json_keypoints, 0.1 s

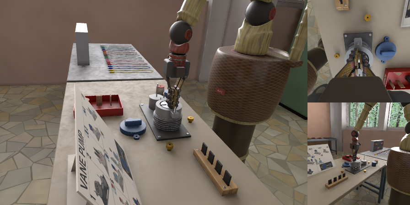R 546 36 131, 1 0 -100, 95 -30 1, 4. Base. Camera 1084 655 515, -53 -73 -43, -83 56 7
{"arm": {"points": [545.1, 36.4, 251.4, 534.5, 40.0, 131.3, 557.4, 32.9, 131.5]}, "base": [0.0, 0.0, 0.000]}

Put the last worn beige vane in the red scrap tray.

{"arm": {"points": [545.5, 36.2, 251.3, 536.9, 39.2, 131.2, 556.1, 33.3, 131.3]}, "base": [0.0, -0.2, 0.000]}
